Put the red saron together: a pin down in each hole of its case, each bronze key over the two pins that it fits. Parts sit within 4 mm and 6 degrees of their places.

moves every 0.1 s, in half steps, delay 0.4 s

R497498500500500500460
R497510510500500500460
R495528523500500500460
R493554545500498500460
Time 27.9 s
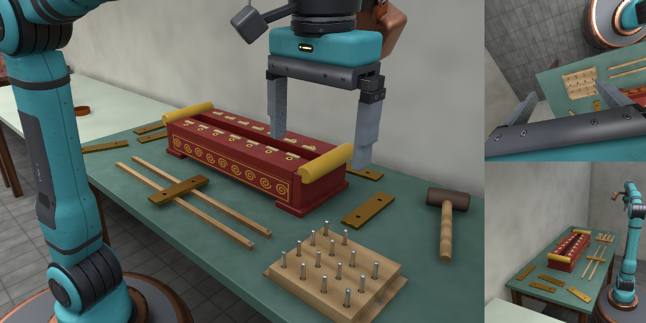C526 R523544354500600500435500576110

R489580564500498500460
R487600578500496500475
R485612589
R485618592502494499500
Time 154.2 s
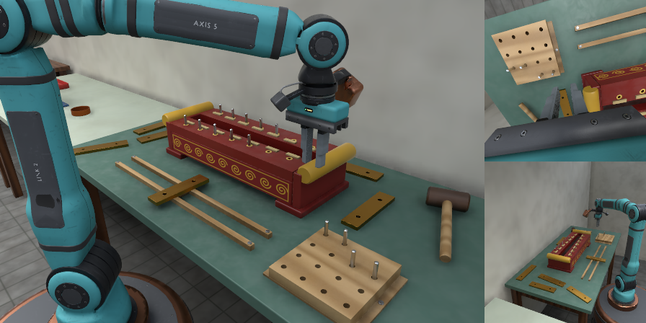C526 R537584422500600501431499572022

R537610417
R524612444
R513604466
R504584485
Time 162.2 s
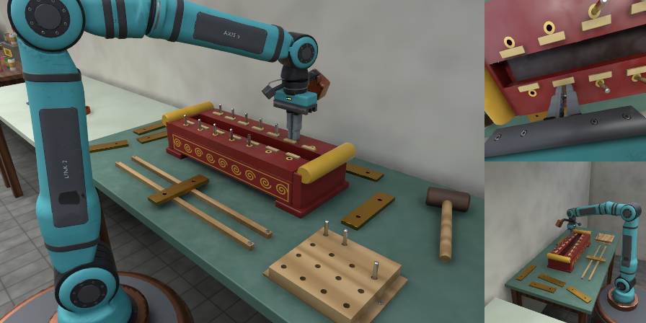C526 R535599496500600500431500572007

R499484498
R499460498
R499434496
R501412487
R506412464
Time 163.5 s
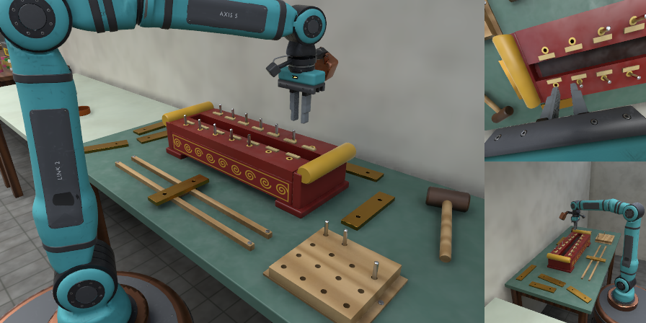C526 R538583483500600500431500572022

R532498342
R532498342
R529498341
R529502341
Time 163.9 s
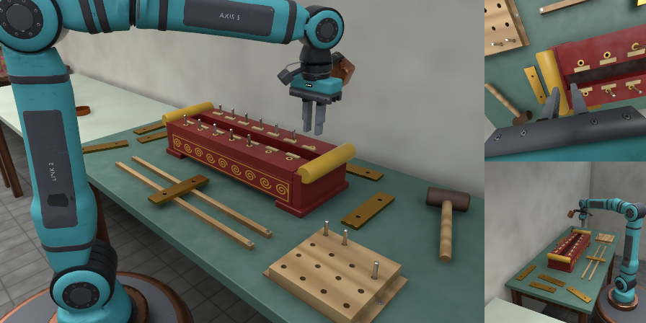C526 R542582460500600501431499572022

R529508341
R531516343
R532526345
R530540349
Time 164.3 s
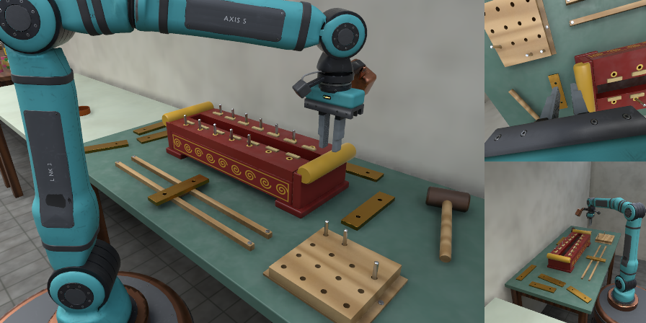C526 R547582437500600501431499572022

R529556354
R525578369
R522600386
R516612415
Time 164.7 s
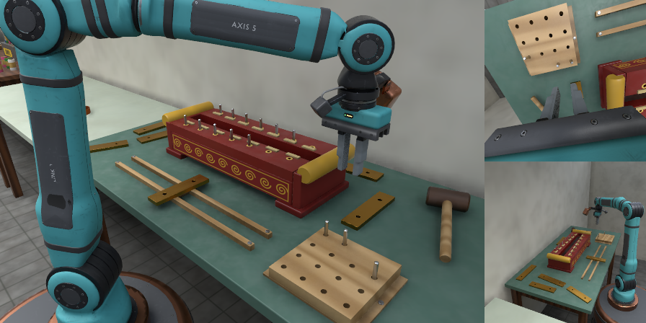C526 R552584413500600501431499572022

R509616444
R505600469
R500582486
R498562494
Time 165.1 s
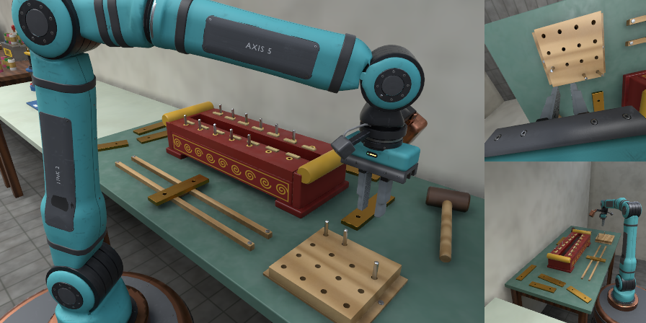C526 R557594392500600501431499572022

R497550500
R498536501
R498522501
hold
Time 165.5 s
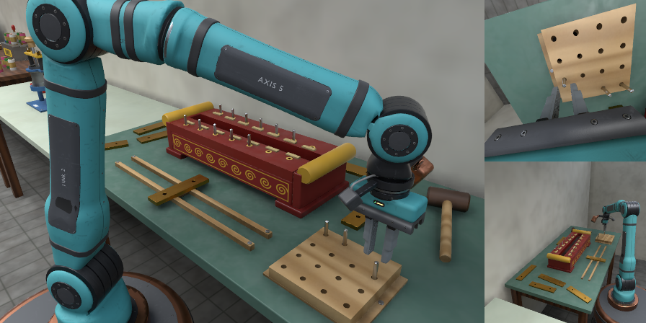C526 R558611385500600500431500572022

hold
hold
hold
R497496500500500500478
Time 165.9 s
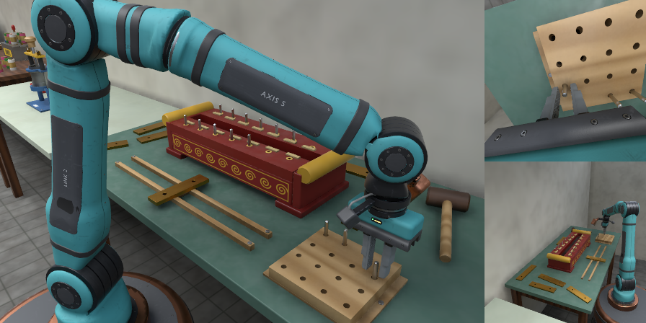C526 R558618385500600500431500572022

hold
hold
hold
R498486501
R498466501
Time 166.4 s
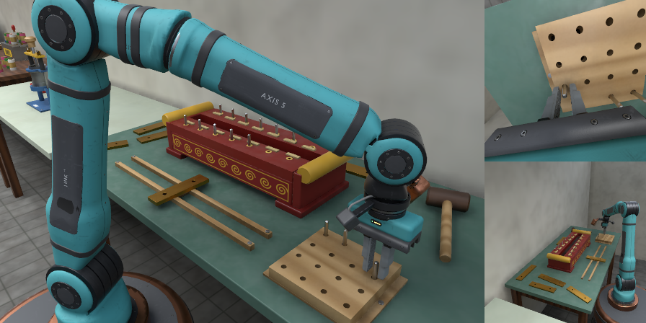C526 R558618385500600500431500572008

R498436501
R495408503
R492386516
R483372534
R470374561
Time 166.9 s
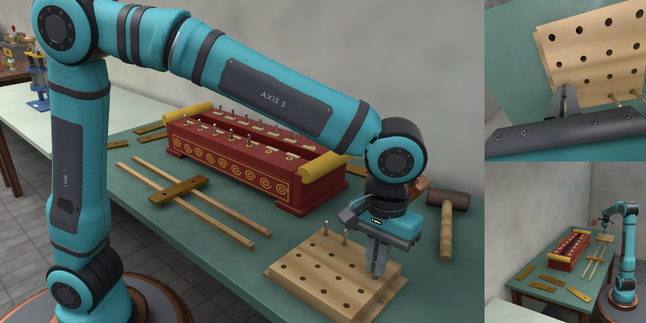C526 R558617385500600500431500572007

R458386586
R449406608
R442426622
R438444630
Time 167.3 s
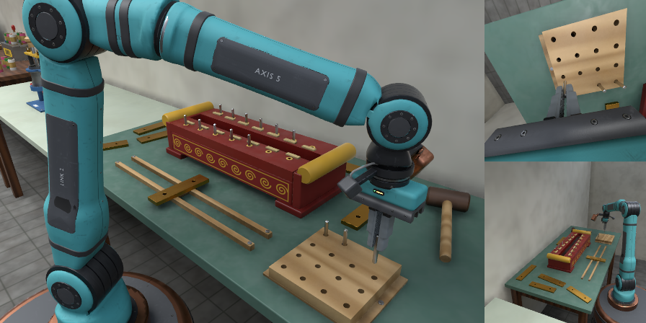C526 R558602387500600500431500572007

R435460637
R435474640
R433484641
R433490644
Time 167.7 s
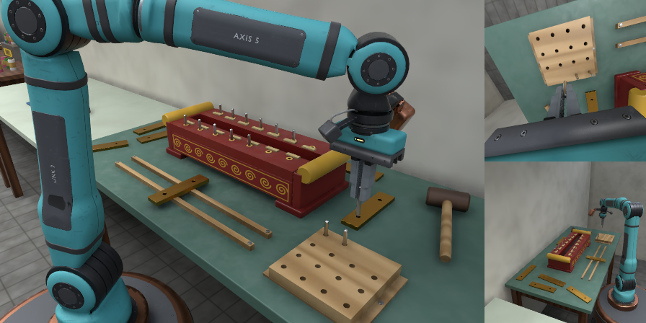C526 R552588399500600500431500572007

R433494644
R433496644
R432500642
R432502642
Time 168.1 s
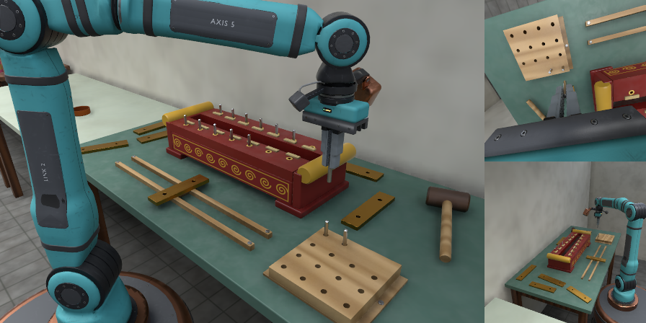C526 R542582422500600499431500572007

R433506644
R435506640
R437512636
R444516621
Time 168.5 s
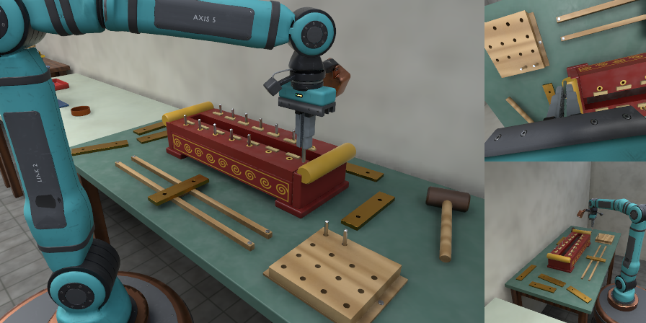C526 R532581444500600499431501572007

R455520599
R467524570
R480528541
R490526520
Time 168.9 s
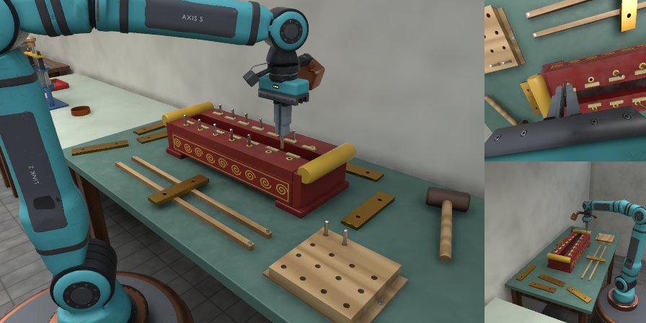C526 R523583465500600499431501572007

hold
hold
hold
hold
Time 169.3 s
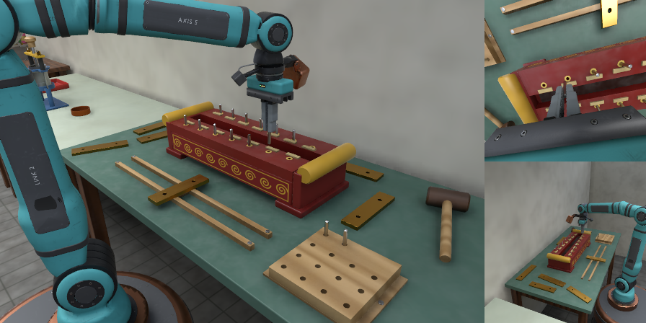C526 R517586477500600499431500572007

hold
hold
hold
R499500498
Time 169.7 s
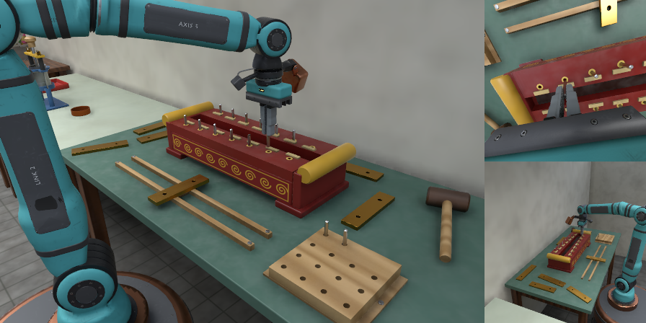C526 R516589479500600500431500572007

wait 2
R499508498
R499516498
R499524498
R499526498
R497526500
R497528500
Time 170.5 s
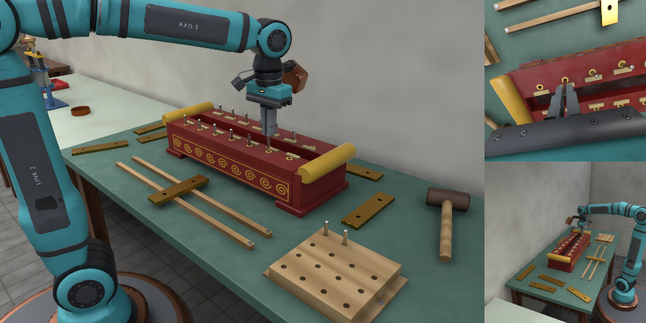C526 R517589479500600500431500572007

R497532500
R497538500
R499542498
R500546500
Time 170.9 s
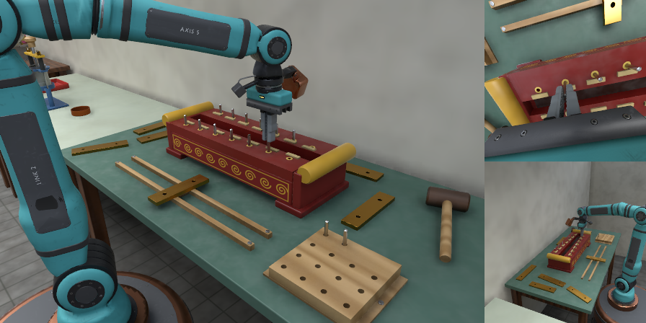C526 R517593479500600500431500572007

R499546498
R497544500
R497536500
R497526500
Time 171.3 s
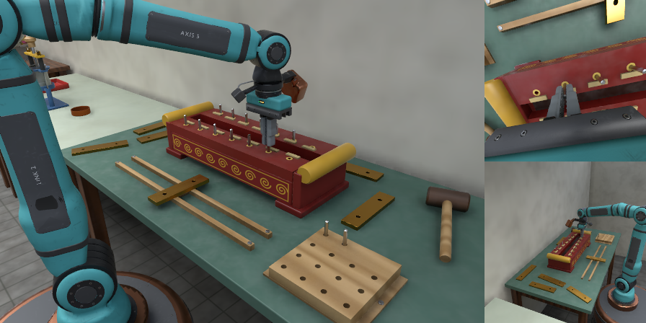C526 R517596479500600500431500572007

R497516500
R497508500
R499502498
R499498498
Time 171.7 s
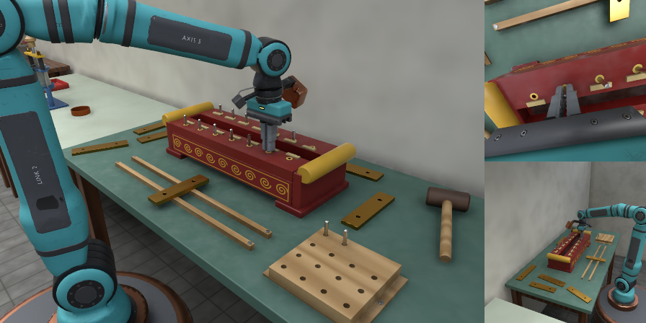C526 R517599479500600500431500572007

R499496498
hold
hold
hold
R497496500500500500515
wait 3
R499486498
R499464498
R500442497
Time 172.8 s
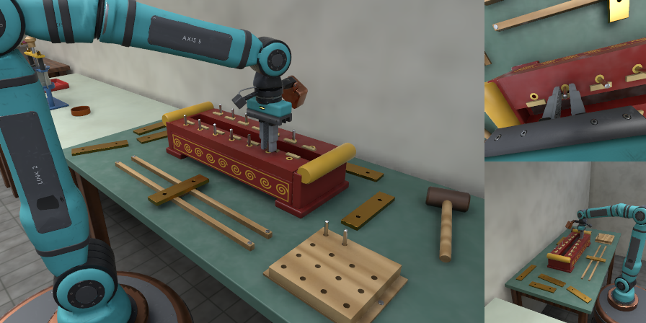C526 R517599479500600500431500572022

R501424492
R510424476
R520440449
R532462418
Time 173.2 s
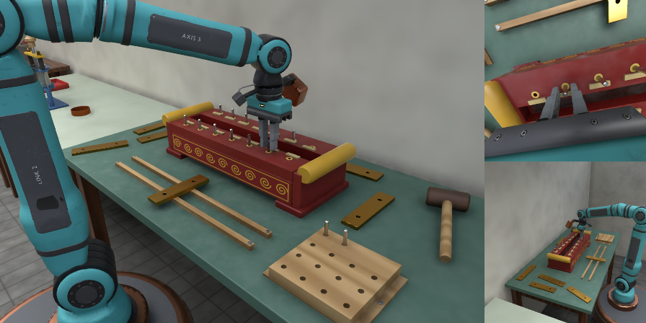C526 R517597478500600500431500572022

R544482393
R551492375
R552496367
R555498363
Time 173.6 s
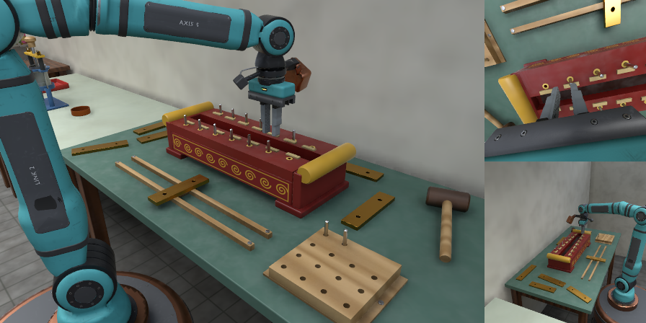C526 R518586474500600500431500572022

R556502362
R556510362
R556522365
R552538370
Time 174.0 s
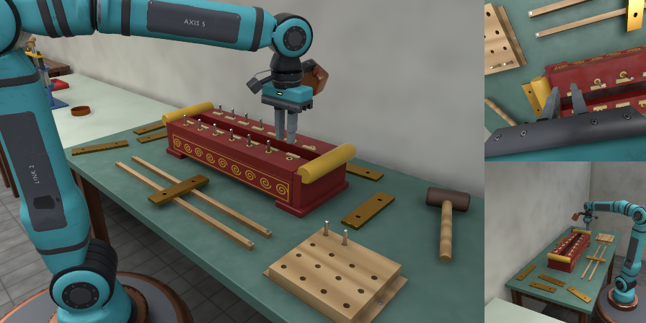C526 R526585456500600501431499572022

R549560379
R543582395
R532604418
R523610442
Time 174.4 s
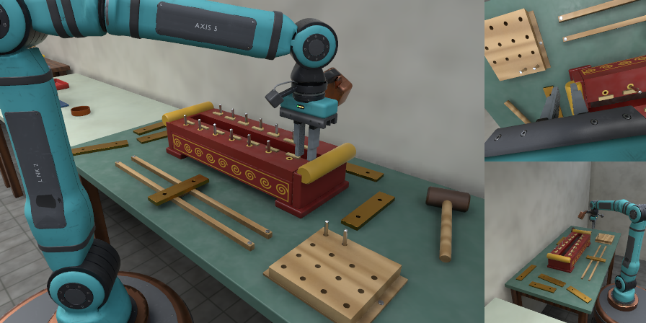C526 R534586438499600501431499572022

R512606465
R504588482
R500570493
R499556498
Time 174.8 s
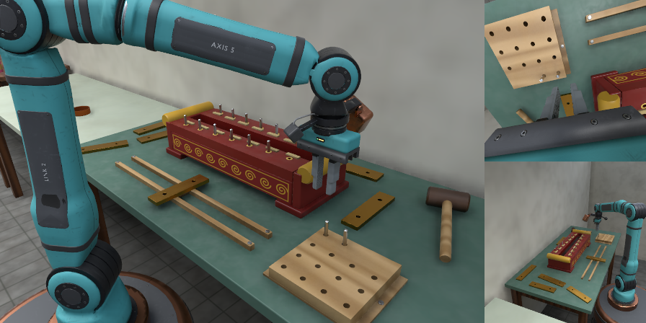C526 R542599420499600501431499572022

R497544500
R497532500
hold
R498508501
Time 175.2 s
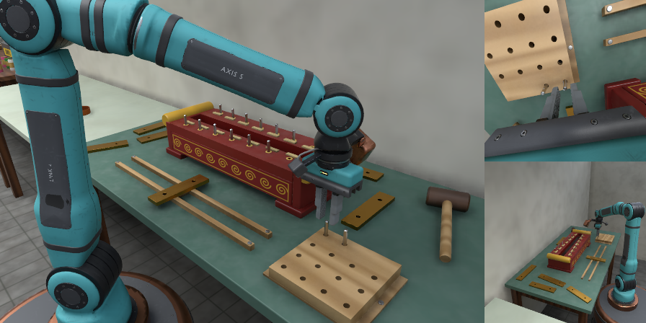C526 R543613417499600500431499572022

hold
hold
hold
hold
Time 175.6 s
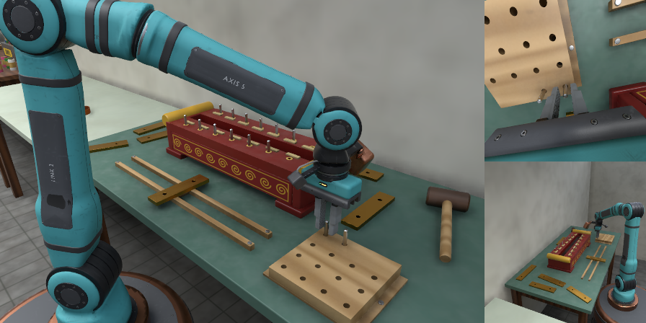C526 R543618417500600500431500572022

R497496500500500500478
hold
hold
hold
R497486500
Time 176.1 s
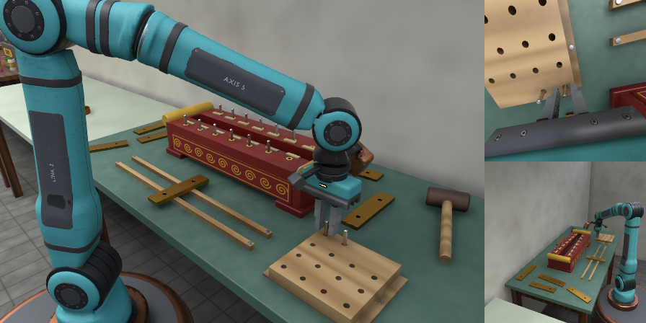C526 R543619417500600500431500572021

R497464500
R498434501
R498404504
R499382516
R499366533
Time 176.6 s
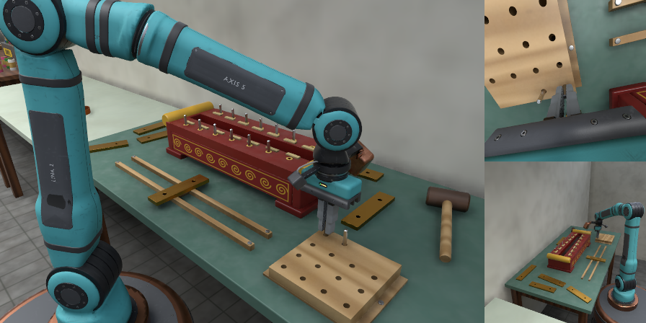C526 R543618417499600500431500572007

R500366559
R500378586
R501400612
R502426634
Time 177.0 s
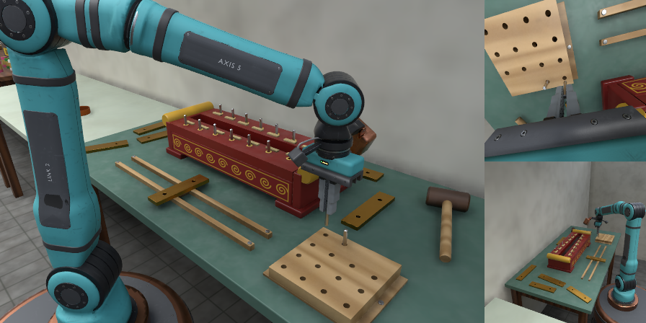C526 R543605418500600500431500572007

R504450647
R503472655
R502486658
R503496660
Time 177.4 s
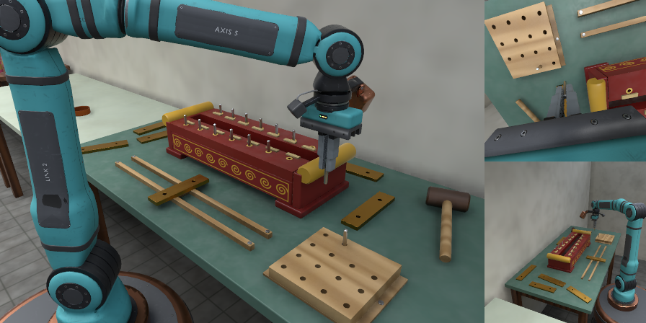C526 R543588428500600500431500572007

R504502657
R503508653
R501516636
R500524610
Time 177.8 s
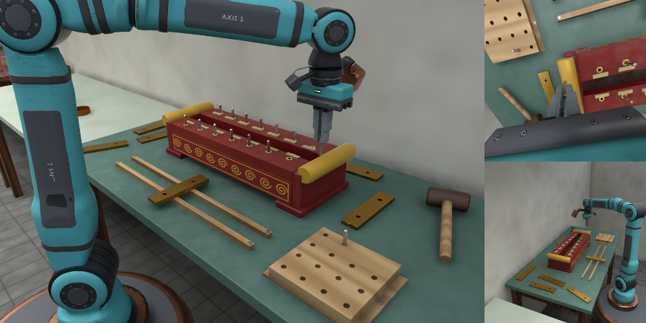C526 R544582454499600499431500572007

R501528578
R500532544
R498528521502500499500
hold
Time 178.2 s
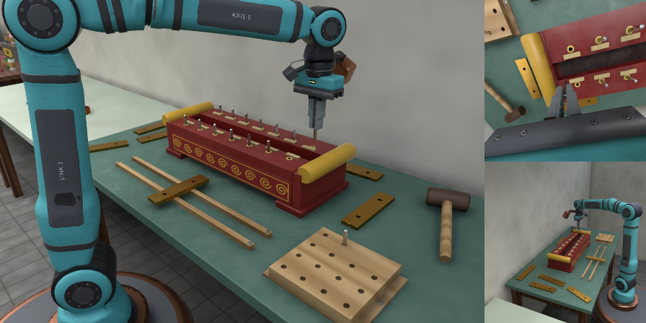C526 R545584476499600499431500572007

hold
hold
hold
hold
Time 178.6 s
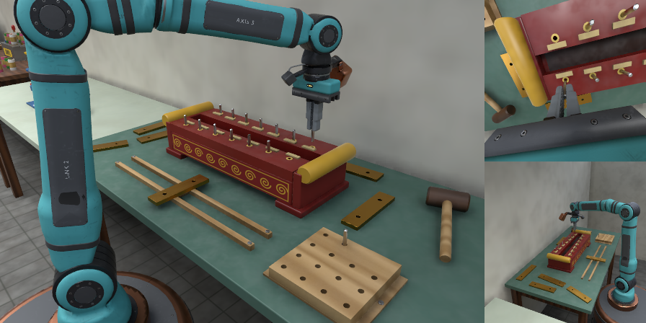C526 R546588484500600500431500572007

R500508500
R500518500
R500528500
R497532500
R497532500
R497534500
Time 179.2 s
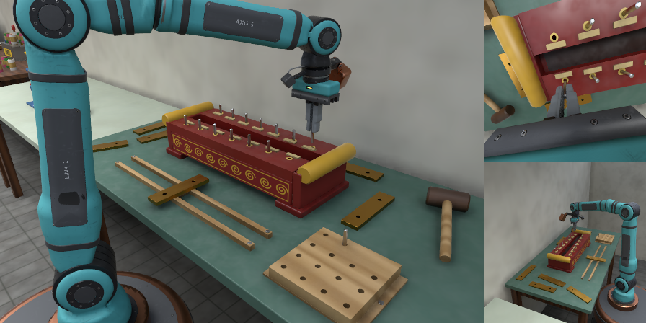C526 R545589484500600500431500572007

R497540500
R498546501
R498548501
R497546500
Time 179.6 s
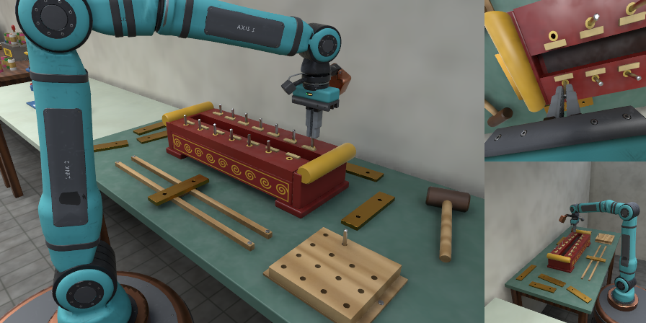C526 R546593484500600500431500572007

R497538500
R497526500
R497516500
R497508500
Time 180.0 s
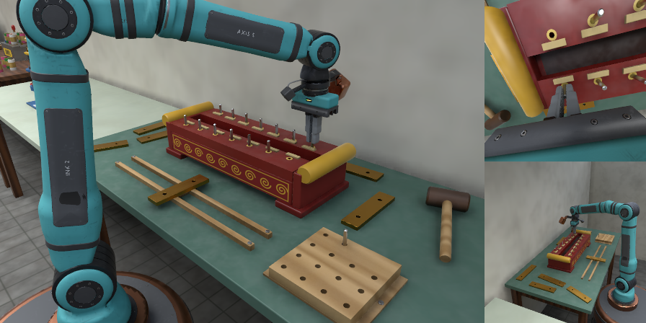C526 R546598484500600500431500572007

R497502500
R497496500
hold
hold
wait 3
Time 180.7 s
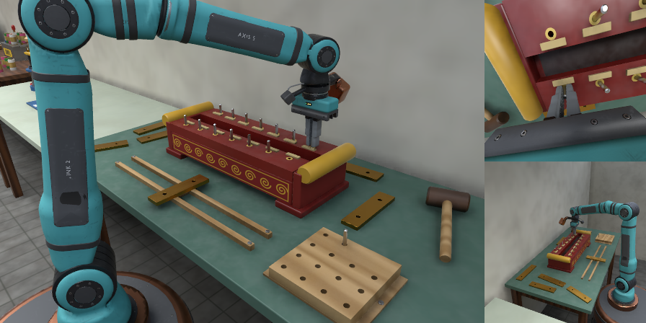C526 R546599484500600500431500572007

R497494500
hold
hold
R497494500500500500515
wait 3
R497486500
R497462500
R498438497
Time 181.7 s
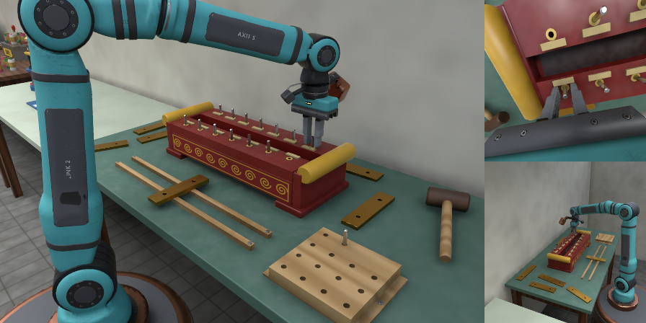C526 R546599484500600500431500572022

R497420490
R500424466
R502442434
R504464399
R507482372
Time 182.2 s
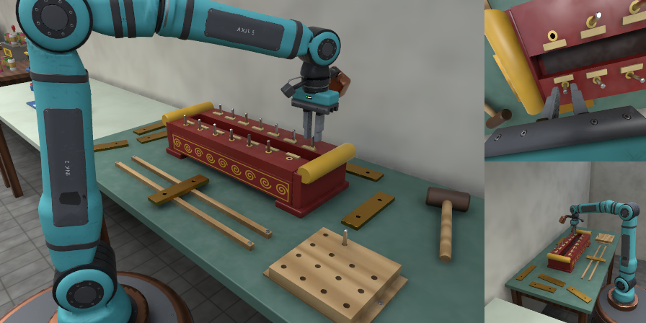C526 R546594484500600500431500572022

R507492355
R507496348
R507498345
R508500342
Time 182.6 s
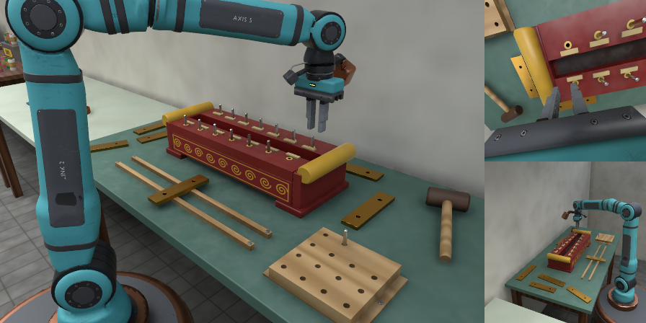C526 R546585474500600500431500572022

R508508342
R509516344
R508532349
R507548355
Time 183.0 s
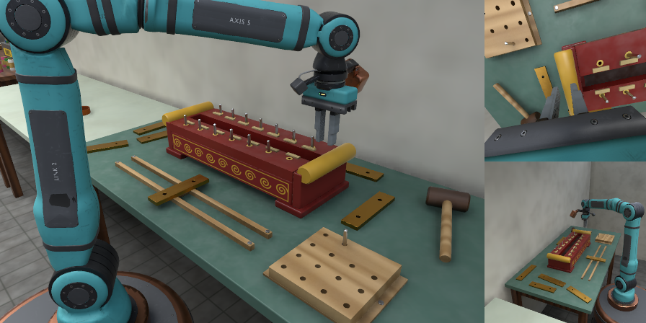C526 R548585451500600501431499572022

R506572371
R504596389
R504610419
R500612448
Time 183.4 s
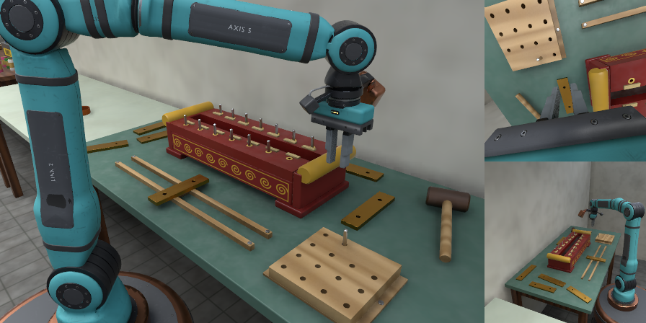C526 R549588428500600501431499572022

R497598472
R496578488
R497562495
R499548498
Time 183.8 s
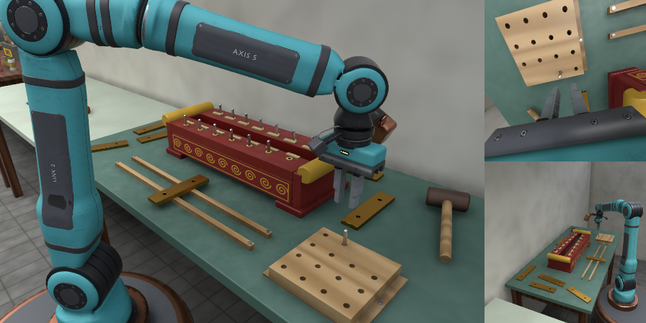C526 R551602411500600501431499572022

R498536501
hold
hold
R497500500
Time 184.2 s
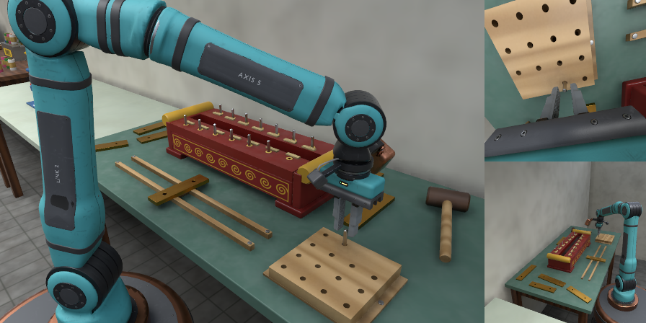C526 R550615409500600500431500572022

hold
hold
R497498500500500500478
hold
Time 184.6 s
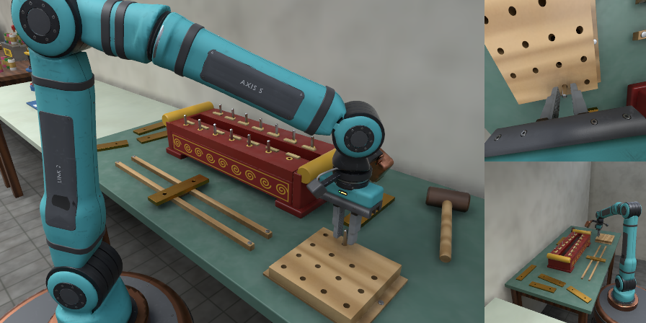C526 R550618409500600500431500572022

hold
hold
R498486501
R498466501
R498436501
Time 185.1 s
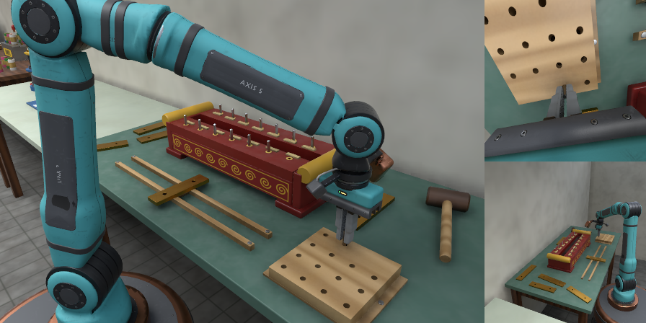C526 R550619409500600500431500572007

R497408502
R493384510
R490370524
R481368546
R472374571
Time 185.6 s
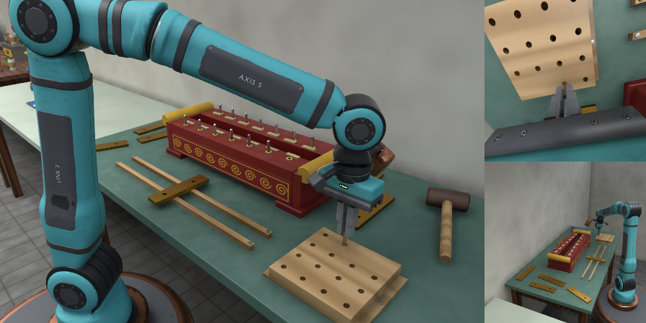C526 R551613409500600500431500572007

R461394597
R453420617
R448446630
R445468637
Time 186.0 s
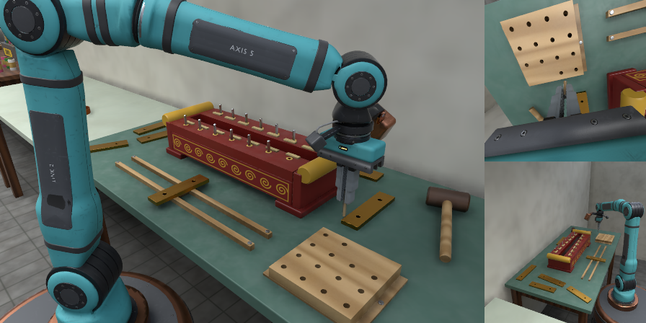C526 R550597412500600500431500572007

R443484641
R443494644
R445502643
R445510637
